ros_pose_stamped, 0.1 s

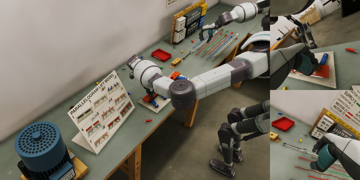R 582 -332 153, 0 1 -100, 97 -22 0, 39, tips 21 28 153, 34 87 155, 9 88 154. L 598 444 76, 0 0 -100, 88 47 0, 0, tips 22 -54 151, 34 -63 154, 10 -61 152. Base. Camera -5 1363 1085, 47 -58 -67, -78 -63 0
right_pose: {position: {x: 0.5821, y: -0.3316, z: 0.1534}, orientation: {x: -0.782, y: -0.623, z: -0.003, w: 0.003}}
right_gripper: {position: 0.0386}
right_thumb: {thumb_x: 0.0209, thumb_y: 0.0284, thumb_z: 0.1533}
right_index: {index_x: 0.0339, index_y: 0.0872, index_z: 0.1549}
right_middle: {middle_x: 0.0092, middle_y: 0.0875, middle_z: 0.1543}
left_pose: {position: {x: 0.5981, y: 0.4441, z: 0.0764}, orientation: {x: 0.512, y: 0.859, z: 0.001, w: 0.001}}
left_gripper: {position: 0.0000}
left_thumb: {thumb_x: 0.0222, thumb_y: -0.0541, thumb_z: 0.1514}
left_index: {index_x: 0.0336, index_y: -0.0629, index_z: 0.1543}
left_middle: {middle_x: 0.0095, middle_y: -0.0610, middle_z: 0.1521}
base: {forward: 0.0000, left: 0.0000, turn_left: 0.000}

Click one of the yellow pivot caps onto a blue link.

right_pose: {position: {x: 0.5826, y: -0.3314, z: 0.1539}, orientation: {x: -0.782, y: -0.623, z: -0.003, w: 0.003}}
right_thumb: {thumb_x: 0.0211, thumb_y: 0.0283, thumb_z: 0.1533}
right_index: {index_x: 0.0338, index_y: 0.0873, index_z: 0.1549}
right_middle: {middle_x: 0.0092, middle_y: 0.0876, middle_z: 0.1543}
left_pose: {position: {x: 0.5972, y: 0.4434, z: 0.1004}, orientation: {x: 0.512, y: 0.859, z: -0.002, w: 0.000}}
left_gripper: {position: 0.0044}
left_thumb: {thumb_x: 0.0212, thumb_y: -0.0451, thumb_z: 0.1534}
left_index: {index_x: 0.0350, index_y: -0.0711, index_z: 0.1551}
left_middle: {middle_x: 0.0095, middle_y: -0.0710, middle_z: 0.1541}
base: {forward: 0.0001, left: 0.0001, turn_left: 0.000}
